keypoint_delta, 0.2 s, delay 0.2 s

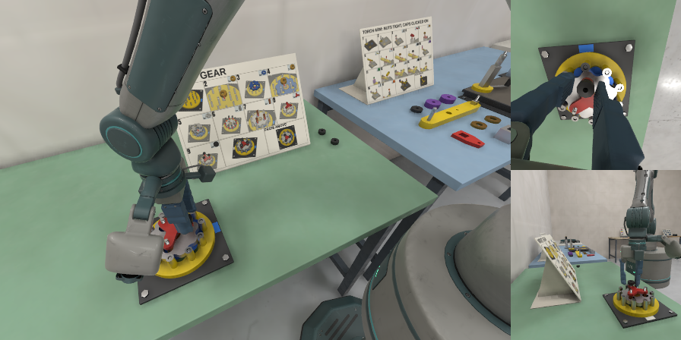R -166 418 272, -1 100 0, 7 0 -100, 36. Camera 499, -2 69 72, 100 4 0

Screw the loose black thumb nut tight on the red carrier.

R512500508457501474545501527
